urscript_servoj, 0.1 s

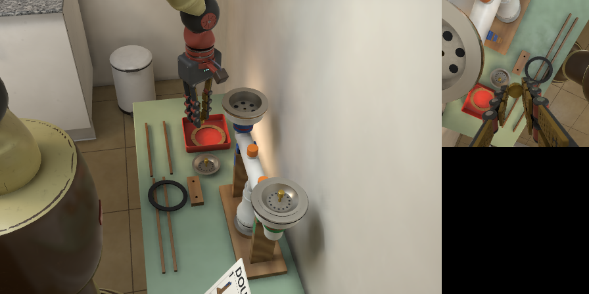R joints -19 4 36 105 0 36 -100, 472 151 283, -1 -1 -100, -88 -48 1, 22. Torso joints 419. Camera 351 -675 1011, 15 69 -71, 98 -19 2
servoj([-0.3280, 0.0729, 0.6231, 1.8339, -0.0009, 0.6199, -1.7390])
rq_move(212)
set_torso([0.419])

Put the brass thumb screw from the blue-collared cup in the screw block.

servoj([-0.3431, 0.0984, 0.6493, 1.8424, -0.0061, 0.5553, -1.5453])
rq_move(227)
